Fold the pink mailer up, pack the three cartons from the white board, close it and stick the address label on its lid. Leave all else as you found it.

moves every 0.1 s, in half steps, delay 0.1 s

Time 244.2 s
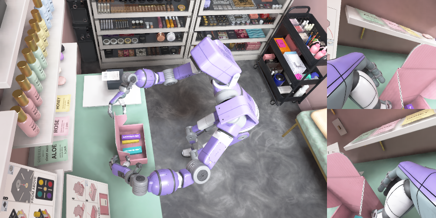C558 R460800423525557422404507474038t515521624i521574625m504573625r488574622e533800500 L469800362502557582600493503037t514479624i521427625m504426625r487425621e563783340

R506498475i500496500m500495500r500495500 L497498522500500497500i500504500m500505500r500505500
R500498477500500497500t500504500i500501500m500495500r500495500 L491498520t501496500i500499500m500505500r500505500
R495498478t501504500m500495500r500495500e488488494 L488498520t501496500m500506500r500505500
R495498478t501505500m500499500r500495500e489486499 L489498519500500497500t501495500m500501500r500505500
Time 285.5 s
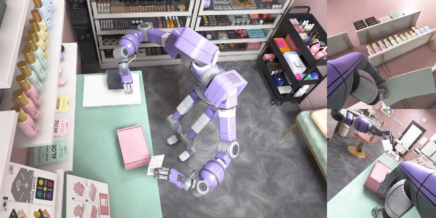C558 R472798469507597475526474407029t515525624i521569625m504569625r487569622e491770567 L514790341412541524539591489000t516458624i522448625m505448625r488453622e611800379

R532514459500502503500 L502492499498494491500
R562530417499502506500 L502484496496490483500
R575532402498502507500 L504482492497488480500
R577532401498504507500 L504482492497488480500
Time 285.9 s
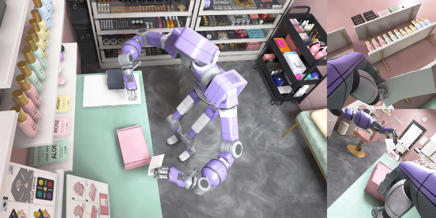C558 R480802457505597475526475407030t515525624i521569625m504569625r487569622e489776562 L515788340415548519547587490000t516458624i522448625m505448625r488453622e615798378

R575532402498504507500 L503482495498488481500
R576532403497504505500 L503482495498488481500
R575532405497504505500 L503482495497488480500
R577534401498504507500 L503480495497488480500
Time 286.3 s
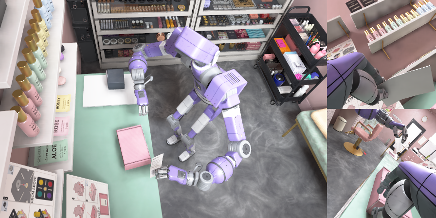C558 R496809436500596474525475406030t515525624i521569625m504569625r487569622e486791543 L516785338422561511561579493000t516458624i522448625m505448625r488453622e623790374

R575534402496504508500 L503482495497488480500
R574534403496502508500 L501484494497490480500
R566536406498502507500 L501482494497490480500
R553538406 L501482494495488481500
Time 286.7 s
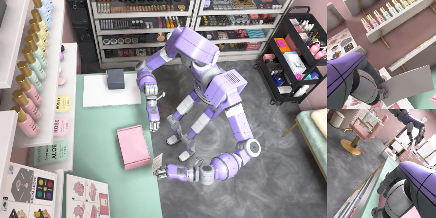C558 R512817414494596472524474406030t515525624i521569625m504569625r487569622e491805519 L516782337432573503573568497000t516458624i522448625m505448625r488453622e629777369

R533546410500502503500 L502482496495488481500
R513550413 L502482496497488480500
R499546419 L501482494497488480500
R492540429 L502482493498488481500
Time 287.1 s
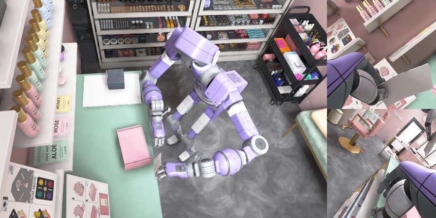C558 R518826395492596473523475406030t515525624i521569625m504569625r487569622e499809501 L517778335444583494583556502000t516458624i522448625m505448625r488453622e631763366

R480526447 L502484493498488481500
R473514460 L501484494498488481500
R467506465499504498500 L498490497495486491500
R463502466500508500500 L494494499496486501500
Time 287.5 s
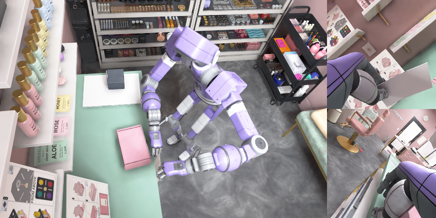C558 R513831383492596473523475406030t515525624i521569625m504569625r487569622e501808491 L518775334456589488589545509000t516458624i522448625m505448625r488453622e629760364

R464500467498510501500r500501500 L494498502496486508500
R464500467498512501500 L494500502495484509500
R461500470500512500500 L492500503495484509500
R459500471500510500500 L492500503495486509500
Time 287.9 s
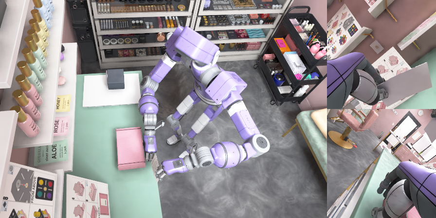C558 R505831376490596473516475405030t515525624i521569625m504569625r487570622e501805486 L516774334454586479585550517000t516458624i522448625m505448625r488453622e630758365

R458500472500510500500 L493500501496486511500
R457500475500512500500 L493500501496484511500
R457500478500512500500 L492500503495484509500
R455500479498512501500 L492500503495484509500e496516501
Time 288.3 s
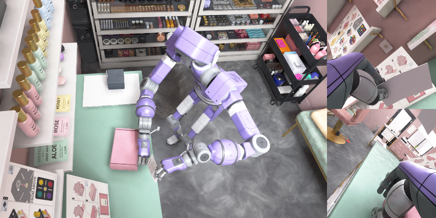C558 R496831370488596474508475403030t515525624i521569625m504569625r487570622e501802480 L515774334450582470578557525000t516458624i522448625m505448625r488453622e631759365

R455500482498510501500 L491500502493486511500
R453500483500510500500 L491500502493486511500
R453500486500512500500 L493500501496484511500
R454500488500510500500e487478487 L493500501496484511500
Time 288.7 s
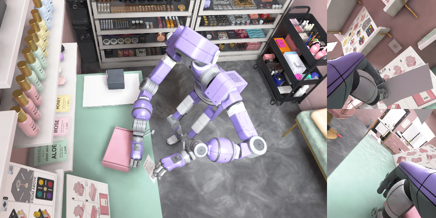C558 R486831367486596475500475403030t515525624i521569625m504569625r487570622e500798476 L513774334448576461571564530000t516458624i522448625m505448625r488453622e630764366

R454500491498510501500r500500499e480472491 L492500503495484509500
R458500495498510501500e485478494 L493500501495484509500
R459500497500510500500e491482492 L491500502495484509500
R465500497500508500500e491484492 L493500501495486509500
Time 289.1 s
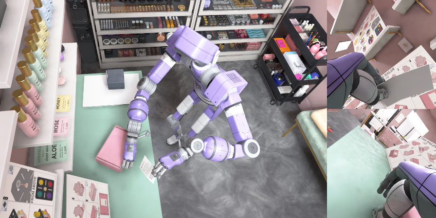C558 R476831365484596476493474404030t515525624i521569625m504569625r487570621e497793473 L511774334447570452561570536000t516458624i522448625m505448625r488453622e626774367

R478500497e493488495 L496498501497492505500t503483493i498514494
R492500499500502500500r500499501
R500500500
hold
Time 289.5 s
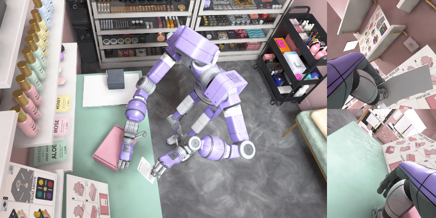C558 R472831365483596476490474404030t515525624i521569625m504569625r488570621e496790472 L511773334448568448557573538000t516458624i521448626m505448625r488453622e622780368

hold
hold
R512474496 L498502501498494504500
R523448497 L498502501496490508500
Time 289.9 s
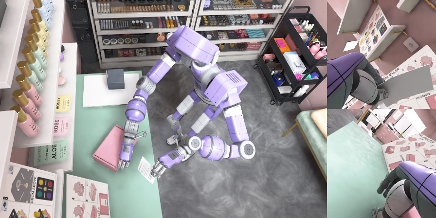C558 R472831365483596477490475404030t515525624i521569625m504569625r488570622e496791472 L511773334448568448557573538000t516458624i521448626m505448625r488453622e622780368

R530432512 L500502503495488509500
R526432536 L498504504495488509500
R505440565505504496500r500501500 L483508524495488509500
R487448590511506491500 L469516545496490508500
